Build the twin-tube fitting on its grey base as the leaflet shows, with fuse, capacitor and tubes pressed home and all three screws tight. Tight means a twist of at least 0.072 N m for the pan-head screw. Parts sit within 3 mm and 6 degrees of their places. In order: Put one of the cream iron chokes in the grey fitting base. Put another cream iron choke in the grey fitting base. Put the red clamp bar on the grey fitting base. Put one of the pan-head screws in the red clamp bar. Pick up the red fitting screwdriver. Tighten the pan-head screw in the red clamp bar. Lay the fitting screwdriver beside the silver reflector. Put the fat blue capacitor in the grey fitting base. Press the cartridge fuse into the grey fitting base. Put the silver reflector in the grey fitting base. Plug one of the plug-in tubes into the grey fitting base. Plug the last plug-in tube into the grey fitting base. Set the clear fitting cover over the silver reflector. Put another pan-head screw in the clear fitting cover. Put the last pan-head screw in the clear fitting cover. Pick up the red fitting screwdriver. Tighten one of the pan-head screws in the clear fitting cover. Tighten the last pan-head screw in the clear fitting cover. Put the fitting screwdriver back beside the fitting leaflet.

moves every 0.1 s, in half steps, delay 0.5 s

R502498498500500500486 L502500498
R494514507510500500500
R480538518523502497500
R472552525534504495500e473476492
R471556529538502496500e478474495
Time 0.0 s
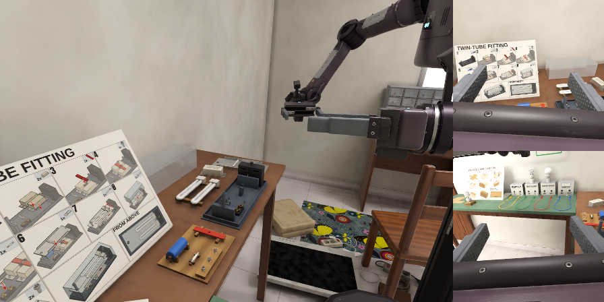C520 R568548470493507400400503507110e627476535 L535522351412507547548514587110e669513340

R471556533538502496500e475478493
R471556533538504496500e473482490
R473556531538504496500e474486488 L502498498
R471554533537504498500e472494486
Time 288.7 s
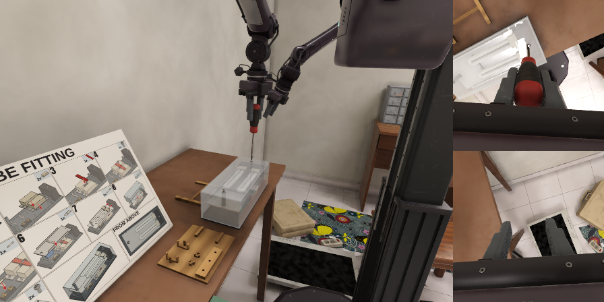C520 R549564548466591525558500581046e635457538 L524550469500600500569501573029e506455403

L504508499500540500500
L503504496500584500500
L503504496500602500500
L503504496498606500500
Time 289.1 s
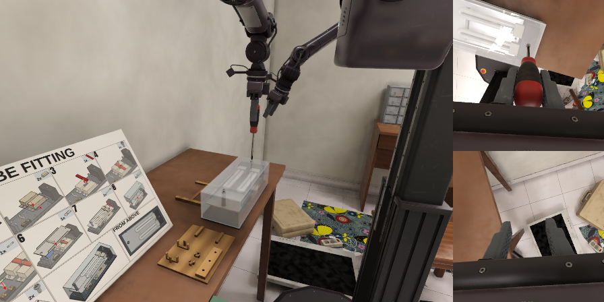C520 R548564548466591525558500581046e635457538 L524551469500600500513500599029e504461401

L503504496498606500500
L503504496500606500500e510464512
L503504495500608500500
L503504495500602502500
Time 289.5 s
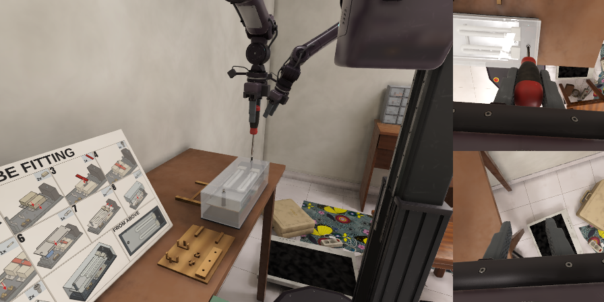C520 R549564548466591525558500581046e635457538 L524552469499600500559500580029e505458402

L503504495500564502500
L503504496500524500500
hold
L501504496500506500500
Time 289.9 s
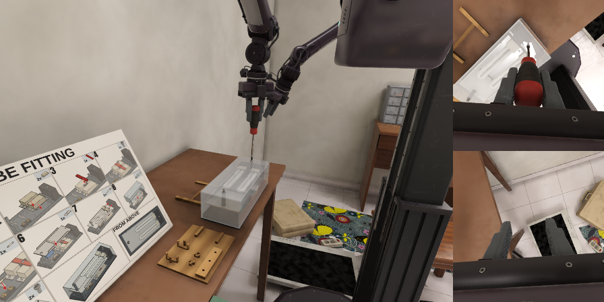C520 R549564548466591525558500581046e635457538 L524552469500600500597500524029e506452404

L503504496500504500500
L503502496500494500500
L503500496500484500500
L501490494500484500500
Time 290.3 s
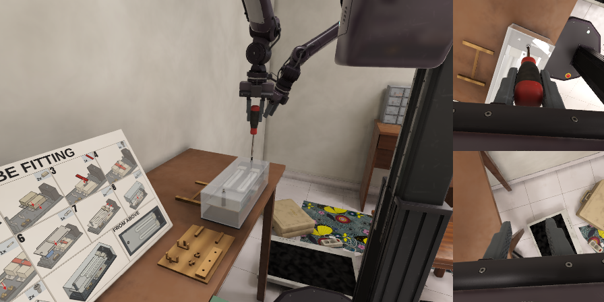C520 R549564548466591525558500581046e634456538 L525552469499600500599501488029e508448405

L501478494500490500500
L497464483500490500500
L490458469500486500500
L483464456500476500500
L480476447500468500500
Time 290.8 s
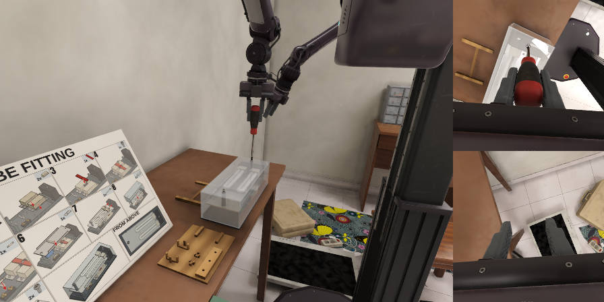C520 R549564548466591525558500581046e634456538 L525552469499600500600501494029e508448405

L477486444500466500500
L477488444500466500500
L477490442500466500500
L477492442500466500500e485494446
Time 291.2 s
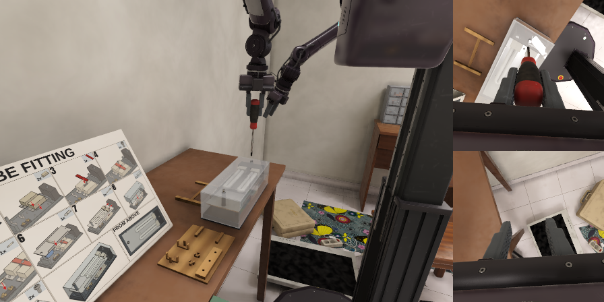C520 R549564548466591525558500581046e635456538 L523544465499600500600501506029e504444398

L479492443498466500500e490480449
L477492442498464500500e495476454
L477492442500464500500e495486448
L477492442500466500500
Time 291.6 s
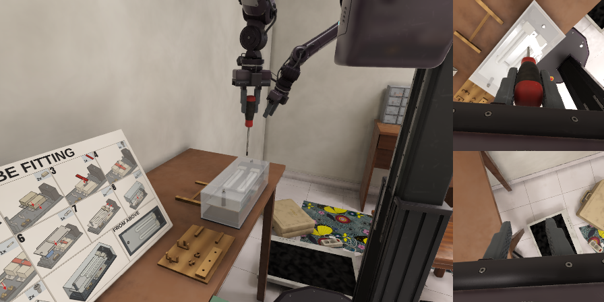C520 R548564548466591525558500581046e634456538 L517541453499600500595501532029e499444385

L477492442500466500500
L477492442500466500500
L477492442500466500500
L477492442500466500500
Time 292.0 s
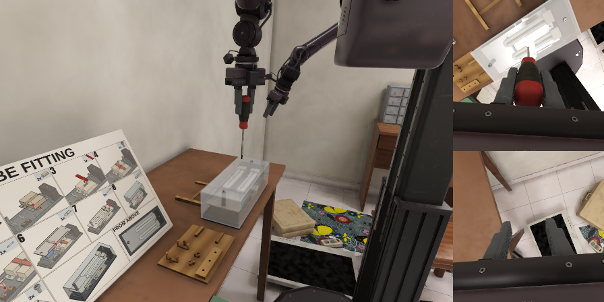C520 R549564548466591525558500581046e635457538 L512539441499600500582501557029e497440373

L477494442500466500500
L477498442498466500500
L480508447498470500500
L485516456500470500500e506508462
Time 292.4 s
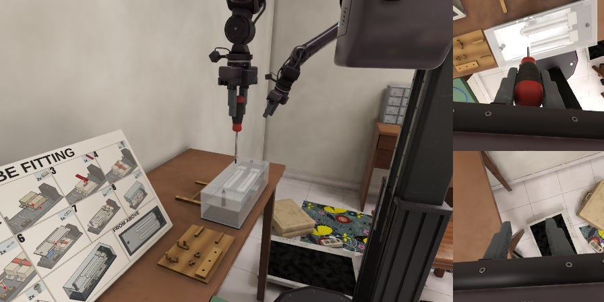C520 R548564548466591525558500581046e635457538 L506538428500600500565500576029e496441359

L491512474500446500500e503510478
L496502491500420500500e501500496
L500500498500408500500e501492504
L502498498500406502500
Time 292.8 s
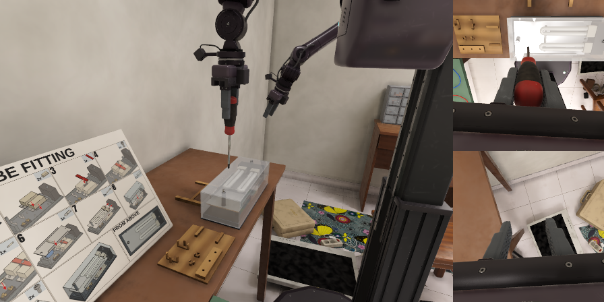C520 R549564548466591525558500581046e635457538 L501537418500600500545500589029e497441349

L503498496500404500500
L501498494500404500500e500496500
L501500494500404500500e501486506
L501498496500412500500
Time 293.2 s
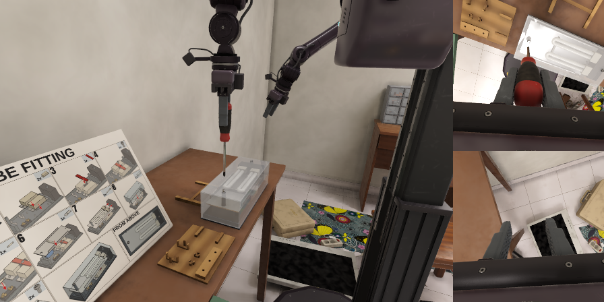C520 R548564548466591525558500581046e635457538 L499540412501600500505500600029e498443344

L502498498500446500500
L502498498500482500500
hold
hold
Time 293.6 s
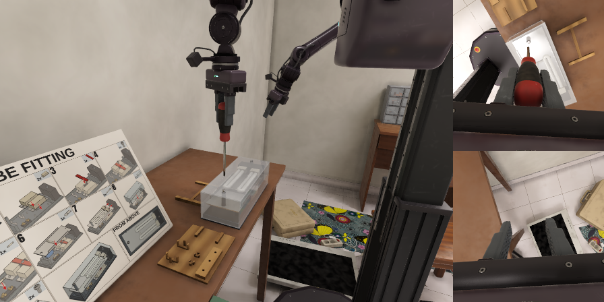C520 R548564548466591525558500581046e635456538 L499540412500600500430500571029e498442343

L501518496
L500534498
L502540498
L502536498
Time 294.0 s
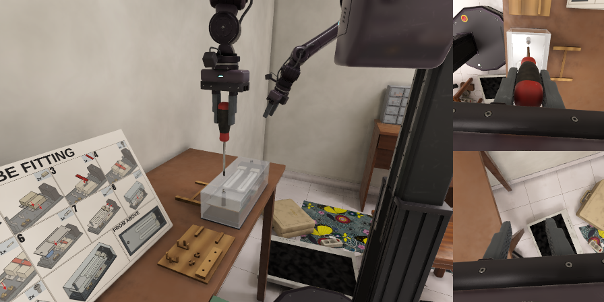C520 R549564548466591525558500581046e635456538 L499540412500600500410500544029e498443343

L502522498502498502500
L503506496
hold
hold
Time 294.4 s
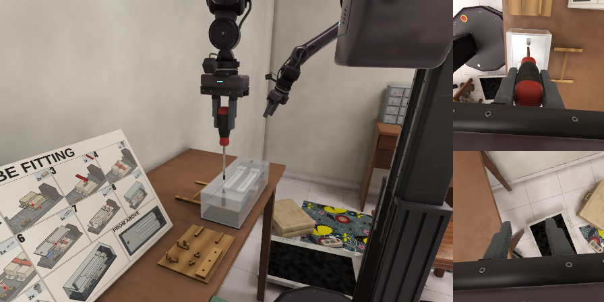C520 R549564548466591525558500581046e635456538 L499545412500600500410501544029e497447344

L502504498
L502510498
L501512496
L501510496
